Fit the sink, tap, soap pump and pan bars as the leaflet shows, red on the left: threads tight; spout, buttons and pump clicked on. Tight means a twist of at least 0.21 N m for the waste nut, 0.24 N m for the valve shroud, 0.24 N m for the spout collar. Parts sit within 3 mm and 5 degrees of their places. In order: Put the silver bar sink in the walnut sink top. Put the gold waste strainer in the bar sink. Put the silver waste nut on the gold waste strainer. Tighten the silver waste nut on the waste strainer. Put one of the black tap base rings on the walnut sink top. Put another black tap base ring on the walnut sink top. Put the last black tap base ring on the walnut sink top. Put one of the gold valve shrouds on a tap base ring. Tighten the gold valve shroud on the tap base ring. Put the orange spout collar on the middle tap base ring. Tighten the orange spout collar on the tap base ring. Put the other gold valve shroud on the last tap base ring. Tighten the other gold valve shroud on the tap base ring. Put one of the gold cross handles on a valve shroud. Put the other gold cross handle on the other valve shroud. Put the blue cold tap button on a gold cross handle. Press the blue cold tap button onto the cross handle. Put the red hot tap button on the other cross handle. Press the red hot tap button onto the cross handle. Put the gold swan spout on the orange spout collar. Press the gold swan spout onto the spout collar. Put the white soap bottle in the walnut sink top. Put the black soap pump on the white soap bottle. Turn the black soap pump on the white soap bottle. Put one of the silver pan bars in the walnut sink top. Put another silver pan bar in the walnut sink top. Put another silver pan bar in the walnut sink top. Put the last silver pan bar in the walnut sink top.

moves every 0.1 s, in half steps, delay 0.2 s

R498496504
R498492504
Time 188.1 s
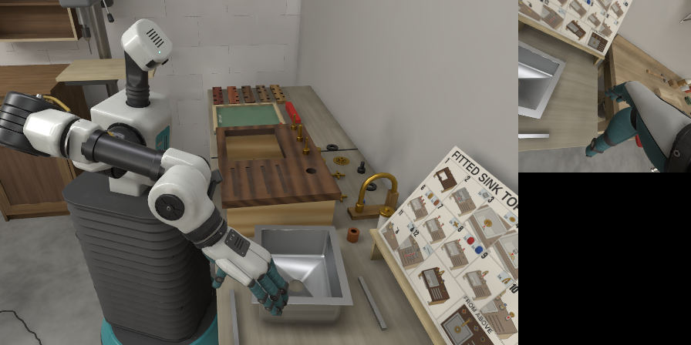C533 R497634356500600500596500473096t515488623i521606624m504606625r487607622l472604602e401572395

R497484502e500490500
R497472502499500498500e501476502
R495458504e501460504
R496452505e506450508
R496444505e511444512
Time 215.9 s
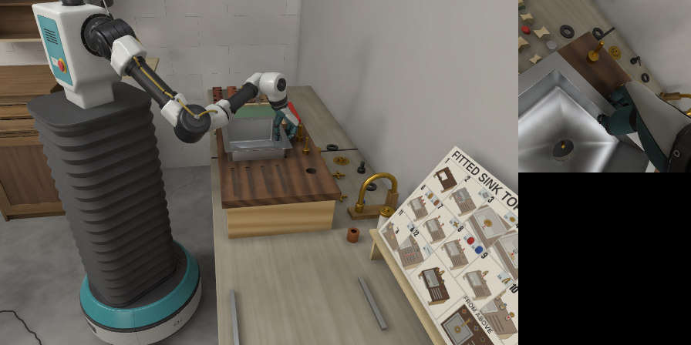C533 R520659553469595491589532531000t516543623i521555625m504554625r488550621l473550609e449621501

R490490497501500492500t500542472i498470483m501484491r500499500
R488488497502500486500t497536478i498473486m501486492r499500500
R489488498502500486500t494530484i498477489m501488494r499501501
Rt492523489i499481491m499491496l499501500
Rt493521490i498483492
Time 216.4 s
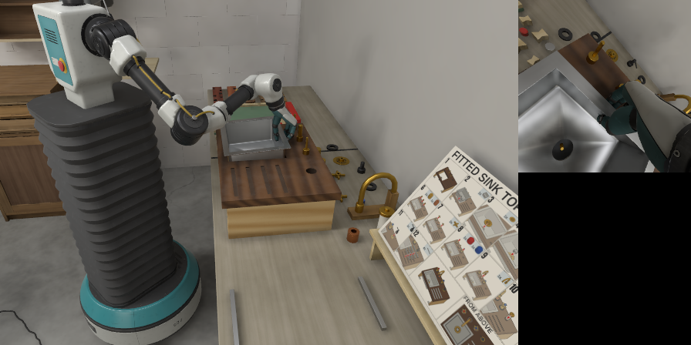C533 R520659553475597492591526532000t516542623i521556625m505554625r488550621l473550609e447620496

Rt496519492
Rt499517493
R494490499t499516494i501483494
Rt499516494i500484494m500491495
Rt499515494i500485494
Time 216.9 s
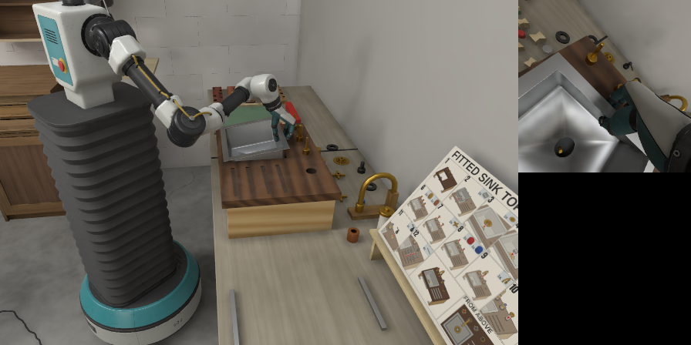C533 R519659552481598493593520532000t512541623i520557625m505556626r487552622l473551609e446620494

Rt500511496i499487495m499493496
Rt501509497i500489496m499494497r500500501
Rt501507498i499490497
Rt501505498i500491497m500495498
Rt501504499i499491497r500499499l500501501
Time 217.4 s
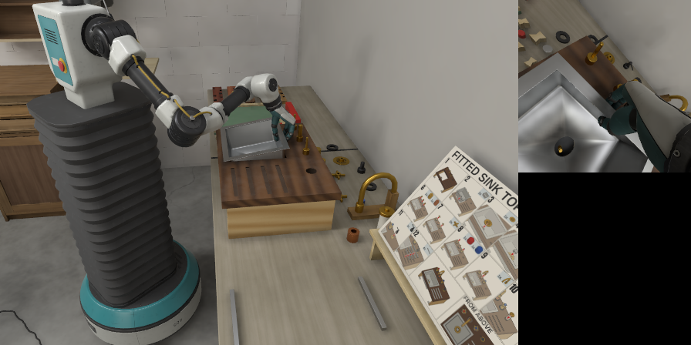C533 R519659552481598493593521532001t513541624i522559626m504556626r487552623l473551609e446619494

Ri499492497l501499500
Rt500503499
Rm501496498
hold
Rt501503499
Ri500493498
R497490500499500506500
hold
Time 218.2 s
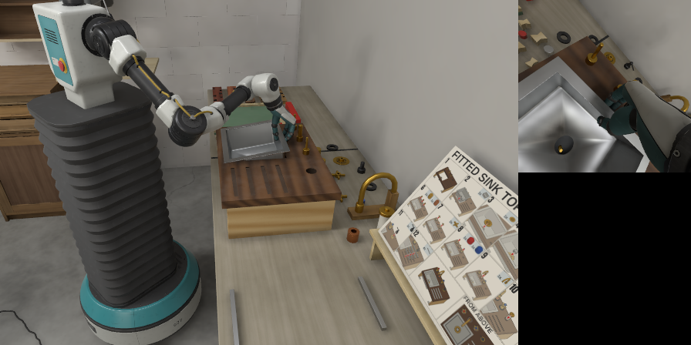C533 R520658553479598493592522532002t515540624i521559626m505556626r486552623l472553610e447619494

R496490501t499503499m500497499r501497499
Rt499504499
hold
R494500499501500494500t500503499i500495498m500498499r500499500
Rt500501500i500499500m500499500r500501500l500499500
Rt500499500i500502500m500502500r500502500l500502500
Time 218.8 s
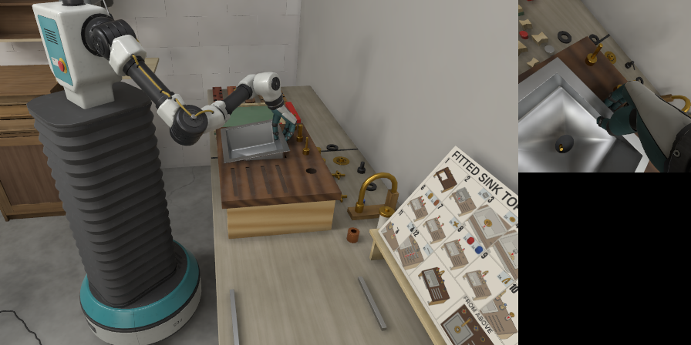C533 R520658553477597493592524532003t515539624i521558626m505555626r487551622l472553610e448619495

Rt500496500i500504500m500504500r500504500l500503500
Rt500493500i500506500m500507500r500509500l500506499
Rt500484500i499514499m500515500r499521499l502520498
Ri499514498r501519498l503520498
Ri499512498r501515498l501511499
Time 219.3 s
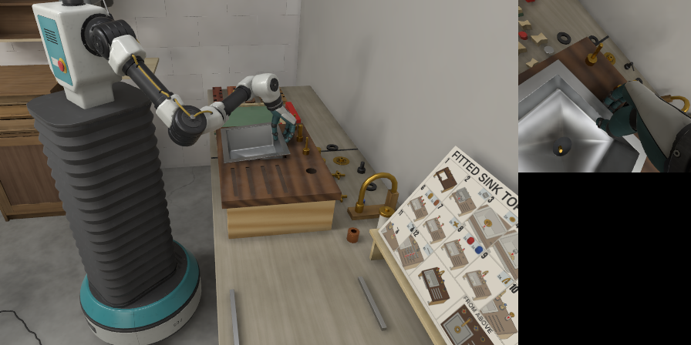C533 R520658553479598494592521532011t515535624i521564626m505560626r487558623l471559610e447619494

Rm500502499r501504499
Ri500498500r500498500
Ri501494501m499500500
Ri501493501r500497501
hold
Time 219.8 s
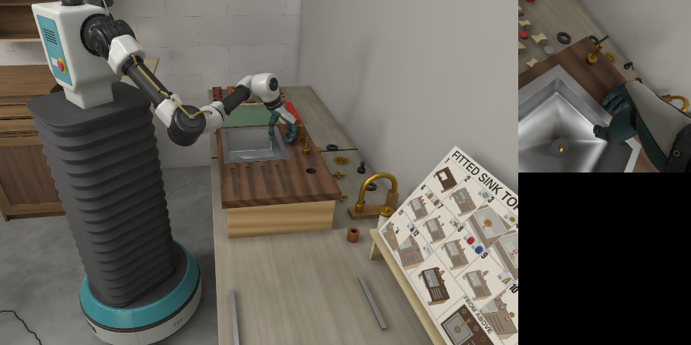C533 R519658552480598494592521532039t515522624i520578624m504573625r487576621l472576609e447619494

Ri500497501r500499500
hold
Ri500498500
R493484500499500496500
R489462498499500498500
R482442493498494501500
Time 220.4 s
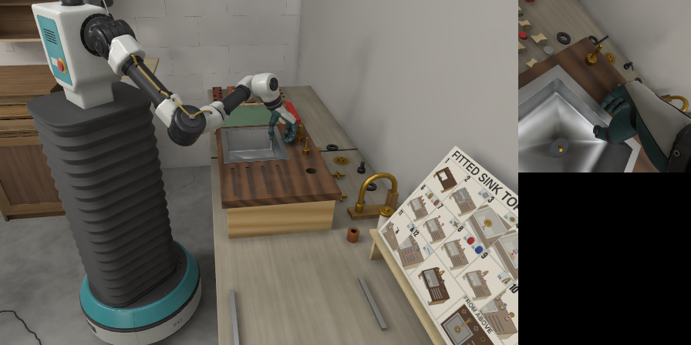C533 R520658552480598494592521532036t515521624i521572626m504573626r487573621l472575609e447619494

R479430488499488506500i500501500
R474430485498484507500
R475438487498484507500
R480460493498488504500i500501500e535314453
R486480501500494503500e528356481
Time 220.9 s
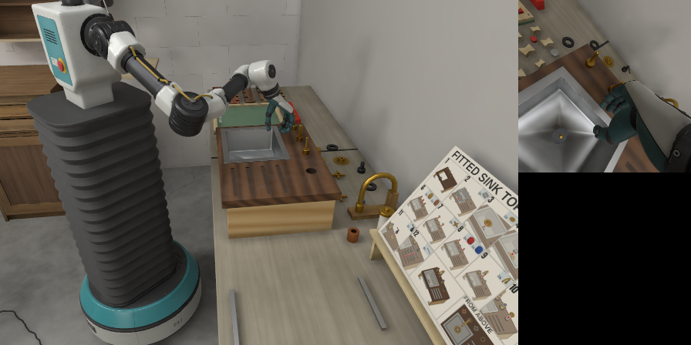C533 R516646550479597491590523538035t515521624i521571626m504573626r487573621l472575609e452601482

R494492505e516426501
Re505482504
R501498502500500500500
hold
R498496501
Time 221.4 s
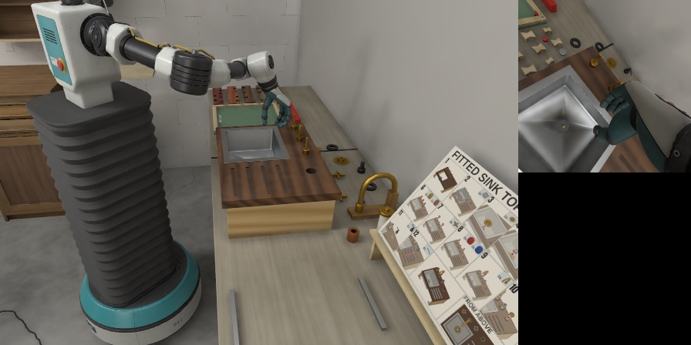C533 R513641549477597489587525542036t515521624i521572626m504573626r487573621l472575609e457574476

Rt500496501i500506501m501502500r500499500
Rt500485502i501517502m501511502r501486493l502492499
Rt500474500i502527500m502523501r501473476l504476490
Rt500473497i502525497m502528499r502472457l507465469
Rt500481497i502516497m502522498r504484457l505474457
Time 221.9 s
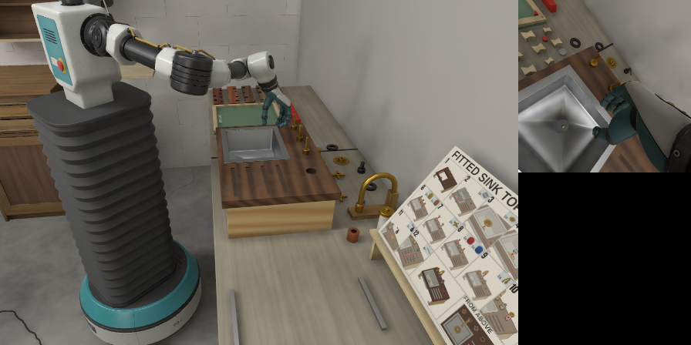C533 R513641549477597489587525542047t515516626i521580627m504576626r488568620l473573609e457574476

Ri501506498r501496475l503490466
Rr500499491l500500482
Rr500500495
hold
R503496500t500506501i500490501m500493500e494520499
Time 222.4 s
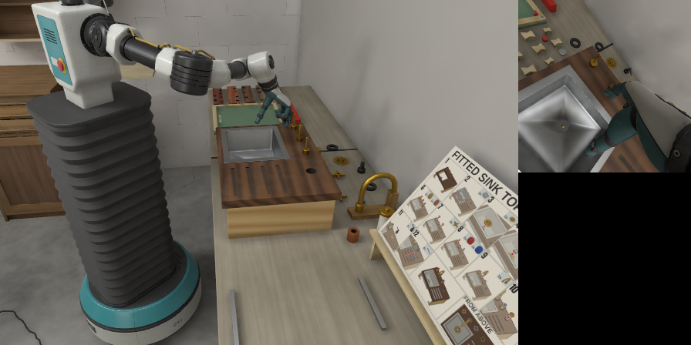C533 R513641549477597489587525542096t515488623i524605624m507606625r490541570l479539562e457574476

R513490498499500498500t500511501i500485501m500488500e486586505
R518486507500500500500t500515501i500487500m500488500
R516484515t500513500i500489500m500488500
R519484518t500512500i500488500m500488500
R536476518t500513500i500487500m500488500
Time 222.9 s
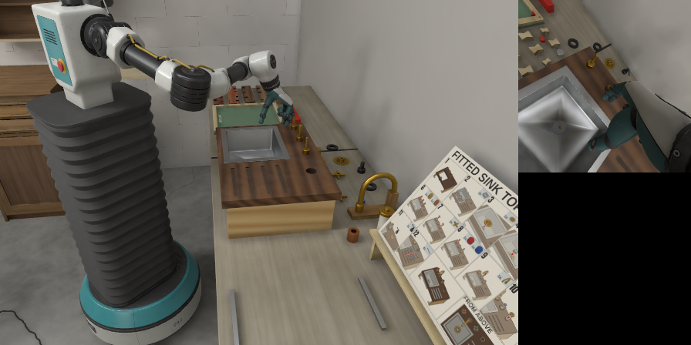C533 R515639549478597489587525542079t515499624i524591625m507595625r490541567l479539560e455588478

R554464525t500513500i500488500m500488500
R558462527t500511500i500495500m500488500
R547468522t500502500i500496500m500495500
R530480513t500502500m500496500
R511488504t501500500l500500499
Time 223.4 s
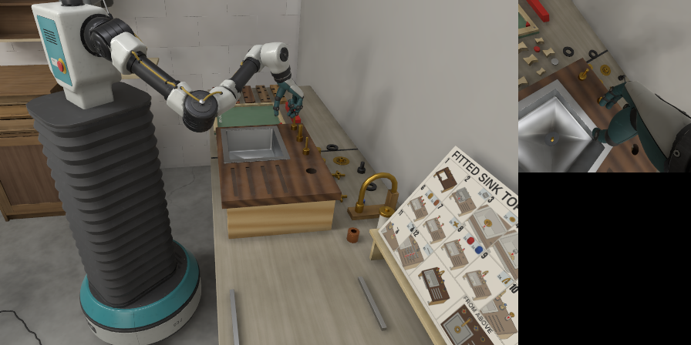C533 R525633554477597490587525543042t515518624i524574625m507576626r490541567l479539560e458609500

Rt501508499i499496500m500495499r500500498l500500498
Rt500504499i500498499m500498499r500500499l500500499
Rt500510498i500495499m500495498r500500498l500500498
Rt500498500i500502500m500502500r500500501l500500501
Rm500502501
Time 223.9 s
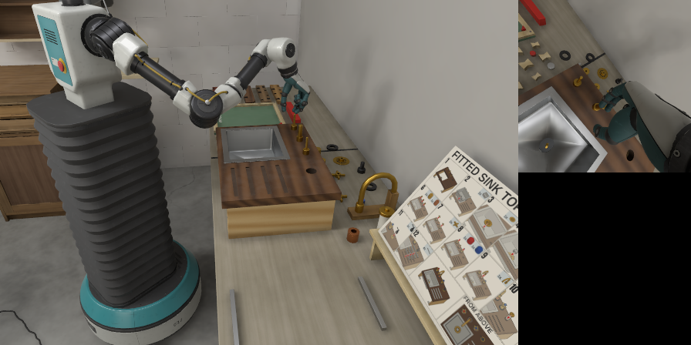C533 R529631555477597489587525543031t515524624i523570625m506570625r490540565l478539559e460611507

R500498503t500495501
R500498503
hold
hold
B501500501
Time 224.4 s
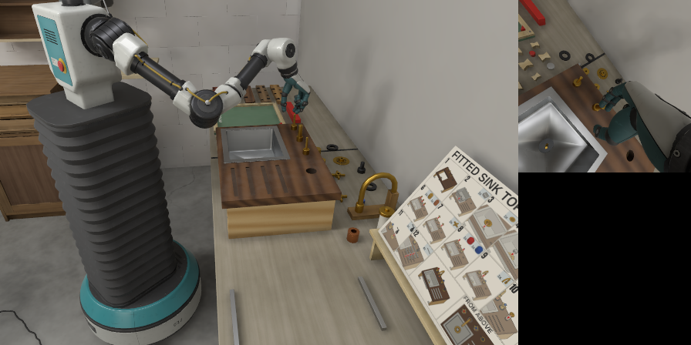C533 R529631556477597489587525542035t515522624i523572625m506572625r490540566l478539560e460611508

B506498508
B515496521
B525494534
B533492545
B540491553
